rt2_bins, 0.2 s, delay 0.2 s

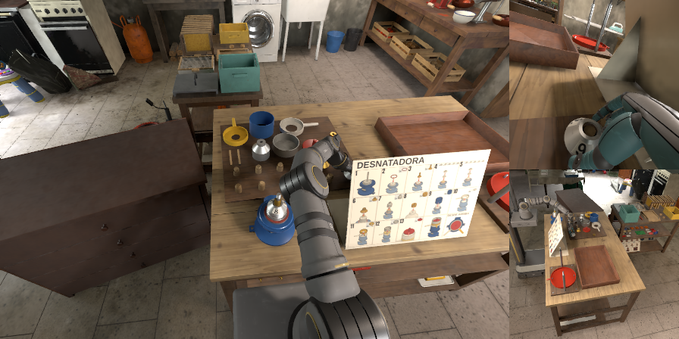R 568 -290 40, 33 -28 -90, -62 -78 2, 38, tips 12 5 105, 12 73 106, 5 37 60. Base. Head -6 49. Camera 18 151 741, 66 -7 -75, -10 -99 0

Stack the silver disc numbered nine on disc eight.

0 129 148 154 128 128 128 181 128 128 128 128 128 128 128 128 128 128 128 128 128 128
